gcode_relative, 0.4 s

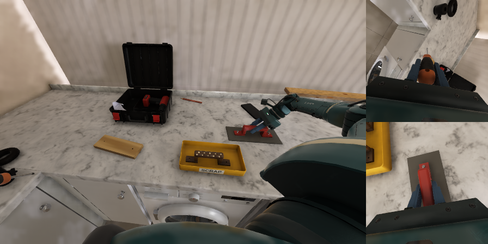R 391 -605 46, 33 49 -81, 84 -55 0, 26. L 420 272 247, 64 0 -77, 76 -10 64, 32. Base. Head -28 39. Camera 105 -40 521, 68 -36 -64, -47 -88 0

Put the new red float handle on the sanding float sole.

T1 G91 G1 X1.5 Y5.0 Z44.9 A0.0 B0.0 C0.0 S0.4
T2 G91 G1 X0.0 Y0.0 Z0.0 A0.0 B0.0 C0.0 S0.0
